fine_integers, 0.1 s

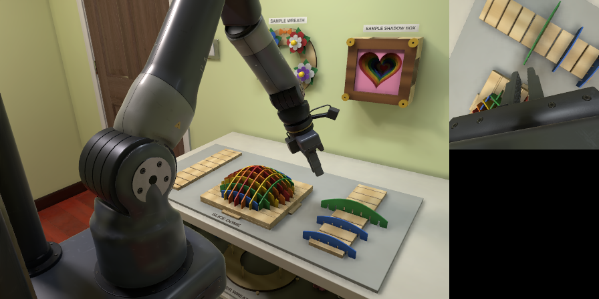R 555 -75 131, 27 -27 -92, -68 -73 1, 14. Base. Camera -180 -404 518, 69 61 -38, 64 -76 -5
55476,-7494,13111,27353,-10785,5353,1437,0,0,0

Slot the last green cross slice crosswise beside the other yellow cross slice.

55935,-9603,12434,26220,-12774,5093,1437,0,24,0
